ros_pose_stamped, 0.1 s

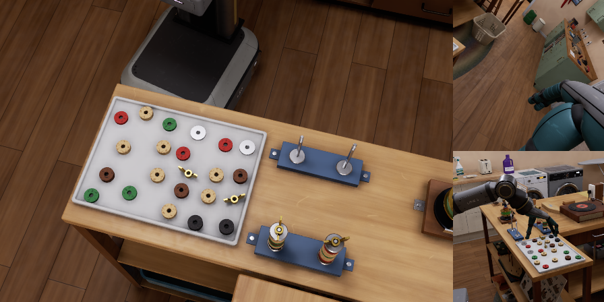R 504 -76 322, 0 0 -100, 100 0 0, 81, tips 13 -10 103, 18 89 104, 3 90 105. Base. Camera 961 695 1107, -35 -20 -92, -46 89 -2
pose: {position: {x: 0.5036, y: -0.0760, z: 0.3215}, orientation: {x: -0.707, y: -0.707, z: -0.001, w: 0.001}}
gripper: {position: 0.0806}
thumb: {thumb_x: 0.0126, thumb_y: -0.0103, thumb_z: 0.1033}
index: {index_x: 0.0178, index_y: 0.0890, index_z: 0.1043}
middle: {middle_x: 0.0034, middle_y: 0.0896, middle_z: 0.1053}
base: {forward: 0.0000, left: 0.0000, turn_left: 0.000}

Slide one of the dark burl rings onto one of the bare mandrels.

pose: {position: {x: 0.5035, y: -0.0738, z: 0.3217}, orientation: {x: -0.707, y: -0.707, z: 0.000, w: 0.000}}
base: {forward: 0.0050, left: 0.0360, turn_left: 0.000}
